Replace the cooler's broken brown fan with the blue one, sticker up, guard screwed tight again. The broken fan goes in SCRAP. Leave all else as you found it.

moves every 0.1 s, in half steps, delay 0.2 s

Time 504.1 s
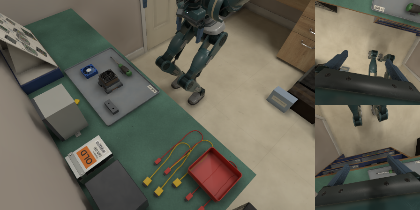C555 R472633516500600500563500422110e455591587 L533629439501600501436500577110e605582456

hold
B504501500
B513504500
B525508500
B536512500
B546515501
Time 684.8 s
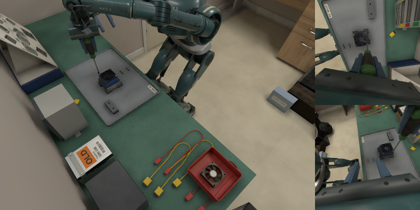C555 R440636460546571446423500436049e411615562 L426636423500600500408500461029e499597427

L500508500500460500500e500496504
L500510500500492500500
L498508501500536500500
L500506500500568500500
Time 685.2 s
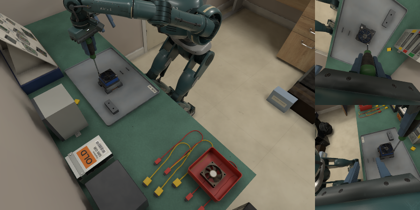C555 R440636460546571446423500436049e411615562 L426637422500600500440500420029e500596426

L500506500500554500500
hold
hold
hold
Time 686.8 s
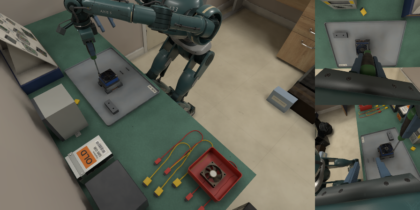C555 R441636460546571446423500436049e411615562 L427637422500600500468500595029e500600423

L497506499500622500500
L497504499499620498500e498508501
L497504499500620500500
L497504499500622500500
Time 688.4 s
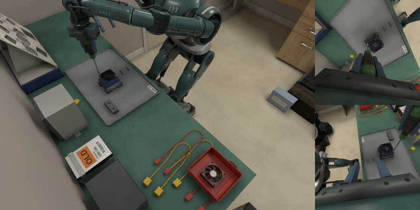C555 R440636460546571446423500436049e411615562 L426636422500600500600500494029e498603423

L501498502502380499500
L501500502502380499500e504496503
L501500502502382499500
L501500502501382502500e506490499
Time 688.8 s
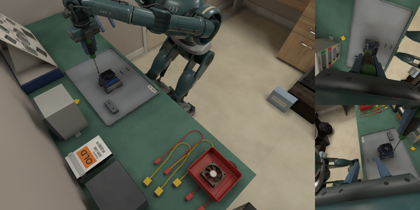C555 R440636460546571446423500436049e411615562 L426636422500600500575500566029e499602423

L501500502501382502500
L501498502503384501500
L501500502502382499500e501492506
L498500501502382499500
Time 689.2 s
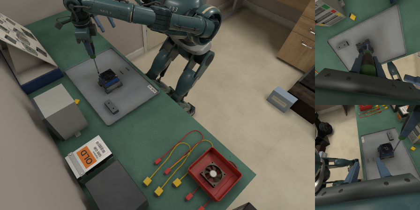C555 R440636460546571446423500436049e411615562 L426636422500600500496500600029e500600423

L498500501500382500500
L498500501500382500500e502494508
L498500501501382502500
L498498501501382502500
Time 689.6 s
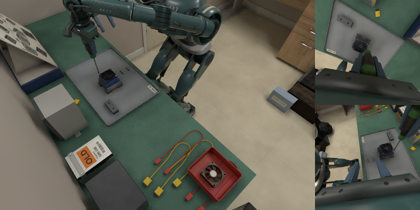C555 R440636460546571446423500436049e411615562 L426636423500600500414500550029e499599424

L499500498503380501500e502492508
L499500498503384501500
L500500500500404500500
L500504500500428500500
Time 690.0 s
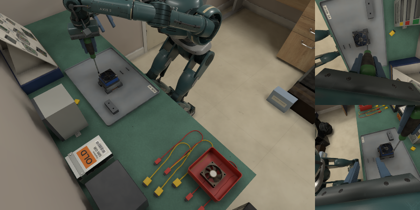C555 R440636460546571446423500436049e411615562 L426637422500600500407500464029e500597426

L498508501500460500500
L500510500500494500500
L500508500500538500500
L500506500500568500500e502500495
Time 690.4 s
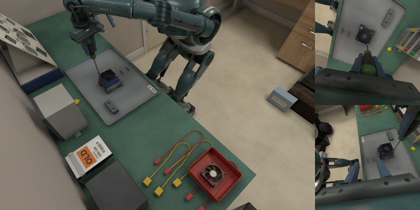C555 R440636460546571446423500436049e411615562 L426637422500600500438500422029e500597426

L500506500500552500500
hold
hold
hold
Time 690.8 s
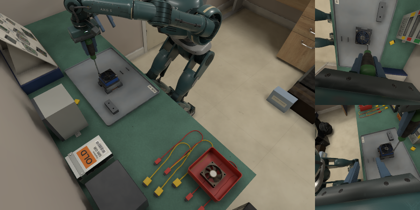C555 R441636460546571446423500436049e411615562 L426638423500600500417500444029e500597425

L498506501500544500500
L500506500499586498500
L500506500499606498500
L502506499500616500500e500504491
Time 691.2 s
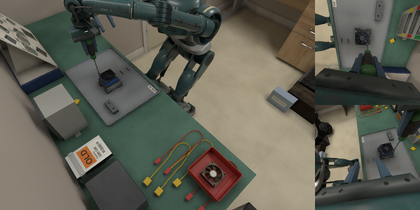C555 R441636460546571446423500436049e411615562 L426638423500600499410500457029e500597425

L501506497500618500500
L499506498499622498500
L499506498499622498500e497508495
L499506498500620500500
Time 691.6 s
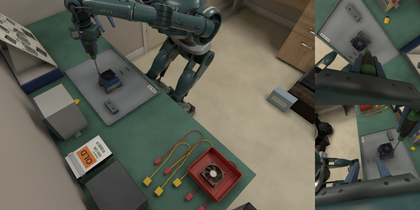C555 R441636460546571446423500436049e411615562 L427638422500600500407500537029e500599424

L499506498500620500500
L499506498500620500500
L499506498500620500500e500506496
L499506498500620500500
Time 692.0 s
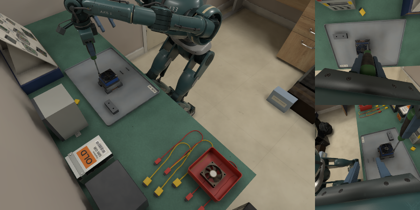C555 R441636460546571446423500436049e411615562 L427638422500600500471500596029e500601422

L497506499500620500500
L497506499499620498500
L497506499500620500500e497504499
L497506499500620500500
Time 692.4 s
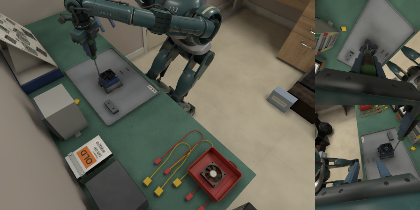C555 R440636460546571446423500436049e411615562 L427638422500600500557500582029e499602422

L497504499500620500500
L496504500500620500500
L496504502500620500500e497504499
L498504501500612500500
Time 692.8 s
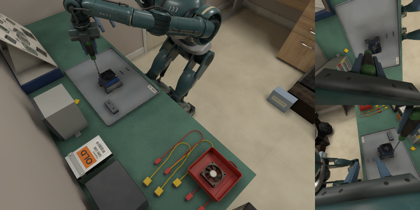C555 R441636460546571446423500436049e411615562 L426638422500600500598500519029e499603422

L498496501500570500500
L498490501500518500500
L500488500500456500500
L502494499501406502500
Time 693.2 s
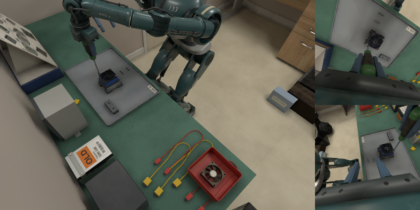C555 R441636460546571446423500436049e411615562 L426638422500600500581500441029e498604422

L502500499501384502500e507492497
L502500499502382499500
L503498501502382499500
L503500501500382500500e506492499
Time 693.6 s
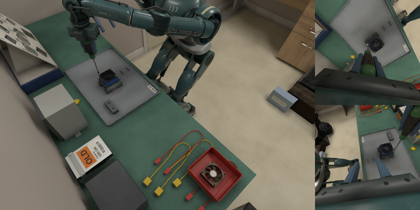C555 R440636460546571446423500436049e411615562 L426636422500600500600500491029e498603423

L503500501500382500500
L501498502503382501500
L501500502503382501500e504492500
L501502502502382499500
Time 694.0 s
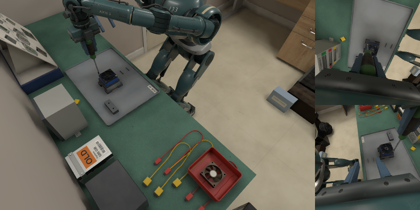C555 R440636460546571446423500436049e411615562 L426636422500600499577500563029e499602423

L501500502500382500500
L499500503500384500500e504494505
L500498500501382502500
L499498503503382501500
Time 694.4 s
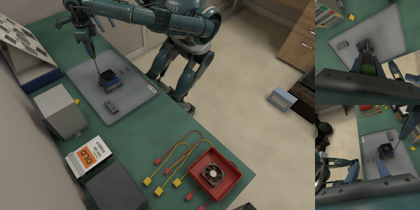C555 R440636460546571446423500436049e411615562 L427636422500600500488500599029e499601423

L499500503503382501500e501492506
L498502501502382499500
L498498501500384500500
L500500500500382500500e503490505
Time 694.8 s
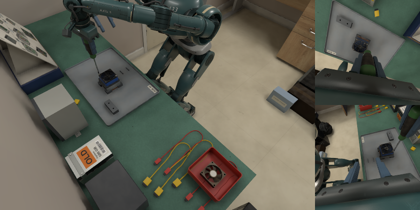C555 R440636460546571446423500436049e411615562 L426636423500600500415500553029e500599424

L499500498501380502500
L497498499501384502500
L499500498503406501500
L500504500502428499500e503496505
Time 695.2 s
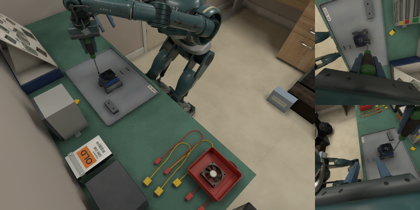C555 R440636460546571446423500436049e411615562 L426637423500600500406500467029e500598425

L500508500500460500500
L498510501498494501500
L500508500500538500500
L500508500500568500500
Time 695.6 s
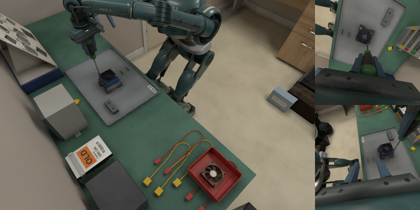C555 R440636460546571446423500436049e411615562 L426637422500600500436500423029e500597426

L500506500500552500500
hold
hold
hold
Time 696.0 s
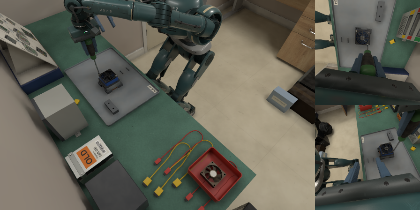C555 R441636460546571446423500436049e411615562 L426638423500600500415500447029e500598425

L500506500500544500500
L500506500500586500500e502502495
L500506500499608498500
L500506500499616498500
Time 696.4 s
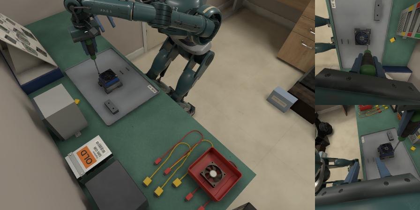C555 R441636460546571446423500436049e411615562 L426638423500600500412500452029e500598424

L500506500499620498500
L502506499500622500500e500504491
L499506498500620500500
L499506498500620500500
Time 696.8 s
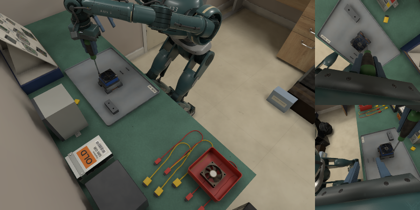C555 R440636460546571446423500436049e411615562 L426638423500600500409500540029e500600423

L499506498500620500500
L499506498500620500500e500506496
L499506498500620500500
L497506499500622500500
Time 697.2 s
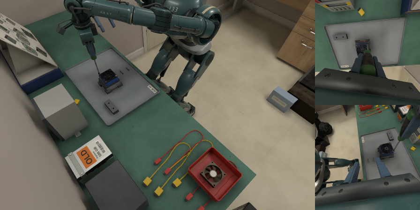C555 R441636460546571446423500436049e411615562 L427638422500600500474500597029e500601422

L497504499500622500500
L497504499500620500500e499504498
L497504499500620500500
L497504499500620500500
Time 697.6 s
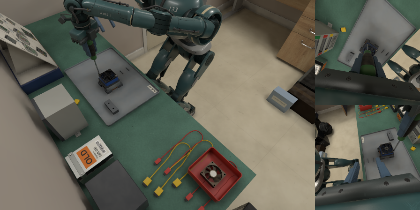C555 R440636460546571446423500436049e411615562 L427638422500600500550500586029e499603422

L497504499500620500500
L496504502500620500500e498504501
L496504502500620500500
L496502502500614500500
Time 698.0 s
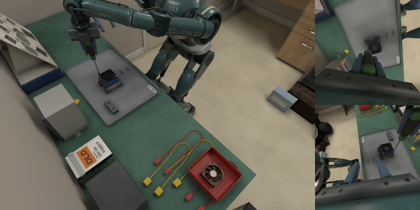C555 R440636460546571446423500436049e411615562 L426638421500600500600500505029e498604422

L498496501500570500500
L500490500500516500500
L500488500501456502500
L502494499501408502500e503488501
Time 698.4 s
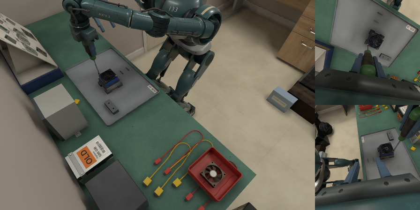C555 R440636460546571446423500436049e411615562 L426638422500600500577500436029e497605422

L502498499500386500500
L503500501502384499500
L503500501503382501500
L502500499502382499500e506494499
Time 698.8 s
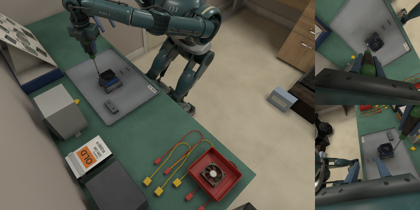C555 R440636460546571446423500436049e411615562 L426636421500600500599500487029e498603423

L501500502502384499500
L501500502500382500500
L501500502500382500500e506492504
L501500502500382500500
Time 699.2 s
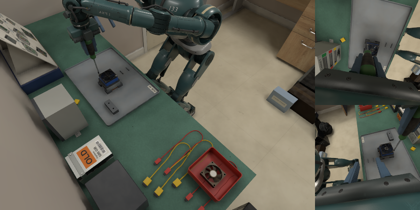C555 R440636460546571446423500436049e411615562 L426636422500600500573500569029e499602423

L502498504502384499500
L501500502503380501500e503492501
L500500500501380502500
L498500501500380500500
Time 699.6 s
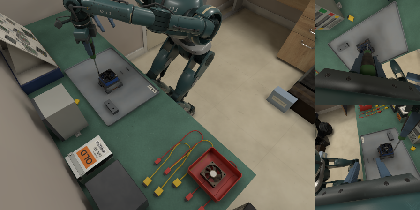C555 R440636460546571446423500436049e411615562 L427636422500600500492500600029e499601423

L499500503502382499500e500492509
L499500503503384501500
L500498500501384502500
L497500499500382500500
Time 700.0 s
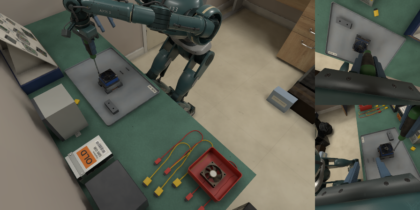C555 R440636460546571446423500436049e411615562 L426637423501600500417500556029e499600424

L497500499500382500500e498492510
L498500501501386502500
L500500500501404502500
L499504498502430499500
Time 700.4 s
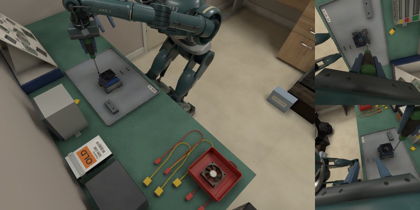C555 R440636460546571446423500436049e411615562 L426637422500600500404500471029e499598425

L500508500500462500500
L500512500500494500500
L500508500500536500500e504500498
L500506500500566500500e501500497
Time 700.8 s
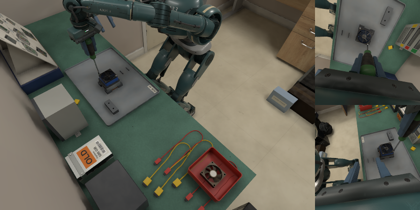C555 R440636460546571446423500436049e411615562 L426638422500600500433500425029e500598425

L500506500500552500500
hold
L498506501500506500500
hold
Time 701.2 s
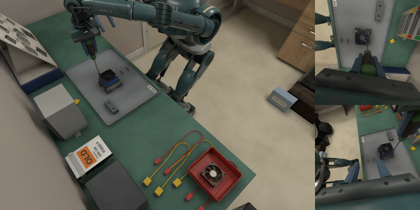C555 R441636460546571446423500436049e411615562 L426638423500600500415500448029e500598425

hold
L500506500500542500500
L500506500500586500500
L500506500500608500500
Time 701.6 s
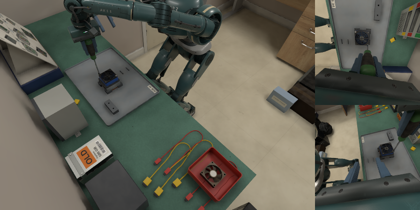C555 R441636460546571446423500436049e411615562 L426638423500600500412500452029e500598425

L500506500499616498500e500506496
L500506500499620498500
L500506500500620500500
L501506497500620500500
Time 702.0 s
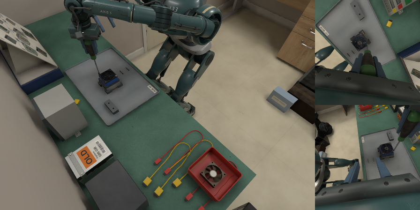C555 R441636460546571446423500436049e411615562 L426638423500600500401500512029e500599423

L499506498500622500500e500506496
L499506498500622500500
L499506498500622500500
L497506499500620500500
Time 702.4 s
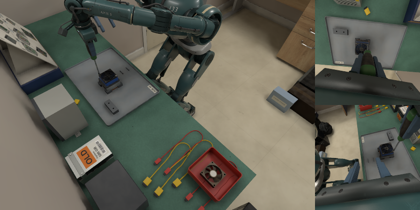C555 R441636460546571446423500436049e411615562 L427638422500600500446500584029e500601422

L497504499500622500500e497506499
L497504499500620500500
L497504499500622500500
L497504499500620500500
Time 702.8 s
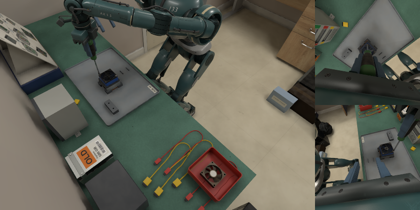C555 R441636460546571446423500436049e411615562 L427638422500600500543500590029e499602422

L497504499500620500500e497504499
L496504500500620500500
L496504502500622500500
L496504502500622500500
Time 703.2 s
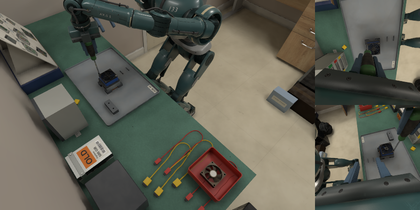C555 R440636460546571446423500436049e411615562 L426638421500600500597500524029e499604421

L498504501500612500500e500502500
L498496501500568500500
L498490501500518500500
L500488500500456500500
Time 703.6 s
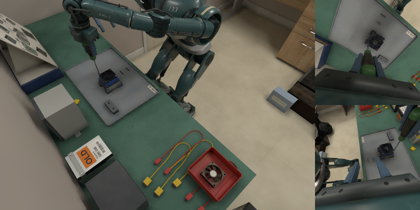C555 R440636460546571446423500436049e411615562 L426638422500600500580500440029e498605422

L502494499501406502500
L502498499501386502500
L502500499502382499500e504494500
L503500501502382499500
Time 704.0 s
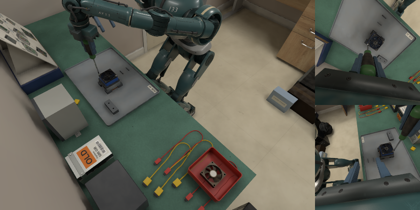C555 R440636460546571446423500436049e411615562 L426636422500600500592500462029e498604423

L503500501502382499500
L503500501502382499500e504492503
L501500502500382500500
L502498504500382500500
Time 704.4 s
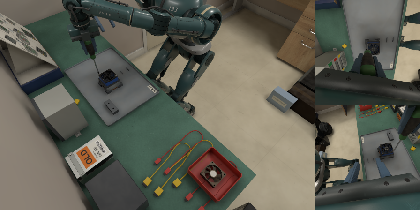C555 R440636460546571446423500436049e411615562 L426636422500600500588500548029e498603422

L501500502501382502500
L501500502503382501500e504490500
L501500502502380499500
L499500503500380500500
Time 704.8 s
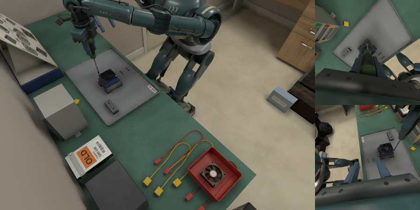C555 R440636460546571446423500436049e411615562 L426636422500600500518500598029e499602422

L499500503500382500500e503494505
L500500500501382502500
L498498501501382502500
L498500501503382501500e499492507
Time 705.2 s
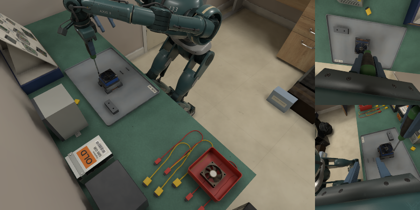C555 R440636460546571446423500436049e411615562 L426637422500600500434500575029e499600423

L498500501503382501500
L498498501501382502500
L498498501500386500500e500494509
L500502500502404499500
